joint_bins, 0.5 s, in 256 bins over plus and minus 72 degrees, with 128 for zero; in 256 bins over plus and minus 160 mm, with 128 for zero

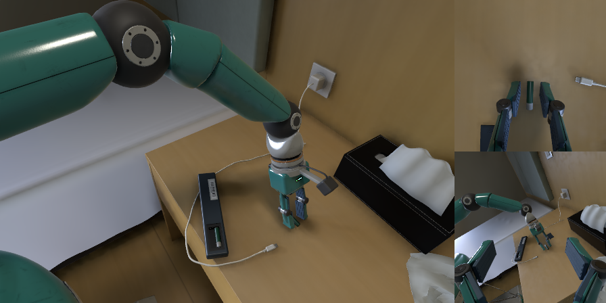R joints 31 50 71 61 91 75, 579 -258 844, 23 97 -8, 88 -24 -41, 96. L joints 1 77 58 6 45 85, 620 65 548, 0 -42 -91, -100 0 1, 29. Torso joints 375. Camera 316 -91 1058, 41 57 -71, 82 -57 2

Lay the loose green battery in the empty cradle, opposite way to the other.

128 128 128 128 128 128 255 128 128 129 128 128 128 17 128
